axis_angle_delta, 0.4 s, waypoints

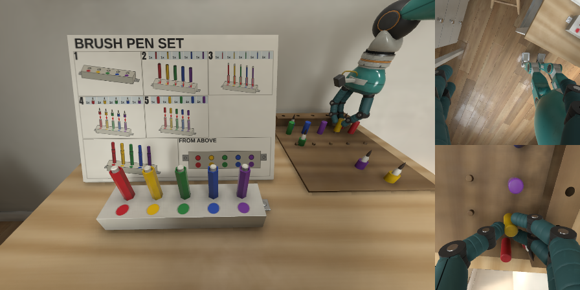R 424 -552 53, 1 0 -100, 97 -23 1, 7, tips 0 -11 145, 12 12 146, -12 13 146. L 313 358 418, 0 -1 -100, 1 -100 1, 126, tips 0 75 145, 12 -74 147, -12 -74 147. Base. Head -24 37. Camera 188 -36 278, 73 -33 -60, -41 -91 0

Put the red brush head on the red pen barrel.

right position: -2.0 1.7 4.8; gripper: 0.0; thumb: 0.0 0.5 -0.2; index: 0.0 -0.4 -0.1; middle: 0.0 -0.4 -0.1
left position: 0.0 0.0 0.0
base: 0.0 0.0 0.0
